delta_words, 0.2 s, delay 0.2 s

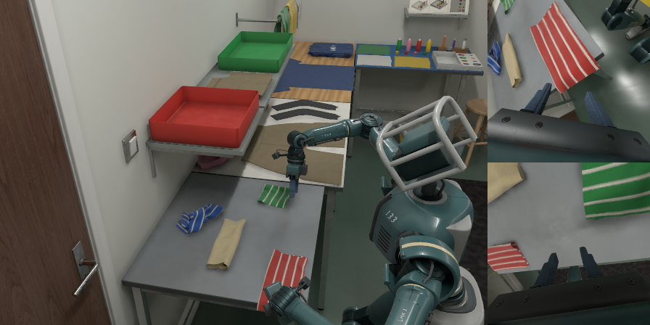R 168 984 1435, -5 97 -23, 31 24 92, 42. L 69 1033 923, -7 77 64, 41 60 -68, 64. Base. Camera 1095, -1 51 86, 100 3 0

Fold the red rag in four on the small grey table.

R right 0 L left 3 down 17 near 5 tipaway 9 cw 12 tipleft 5 B500500500
